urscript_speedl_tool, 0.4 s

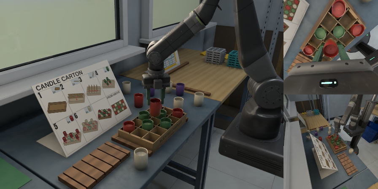R 62 478 975, 0 100 0, 98 0 18, 49. Base. Camera 625, 0 41 91, 100 -1 0

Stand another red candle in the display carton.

speedl(in_tool([0.001, -0.002, 0.086, 0.00, 0.00, 0.00]), a=5)
rq_move(162)
set_base([0.000, 0.000, 0.000])
